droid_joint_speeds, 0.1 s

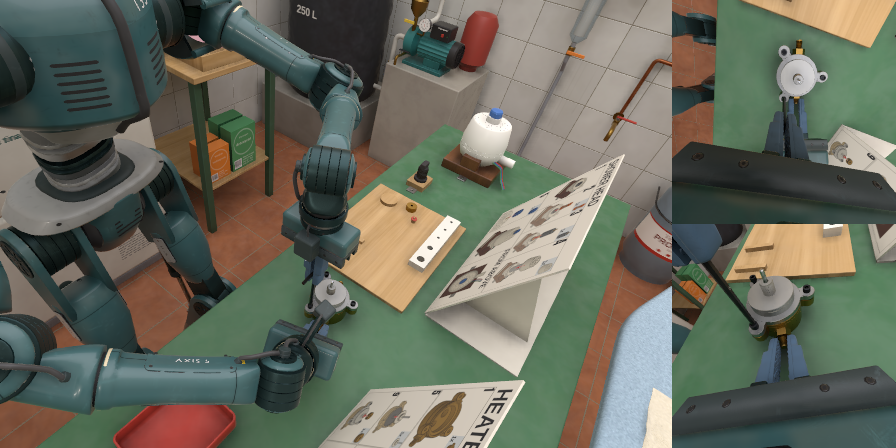R joints 48 23 -67 63 -71 59 -83, 495 -9 18, -11 79 -60, 99 13 0, 11. L joints 70 14 -76 86 -110 96 153, 466 11 132, 0 -2 -100, 99 -11 0, 4. Torso joints 455. Base. Camera 640 -383 652, -26 68 -68, 88 46 12

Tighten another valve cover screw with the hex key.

[0.00, 0.00, 0.00, 0.00, 0.00, 0.00, 0.00, 1.00, -0.01, -0.01, -0.01, -0.03, -0.01, -0.03, -0.01, 1.00, 0.000, 0.000, 0.000, 0.00]
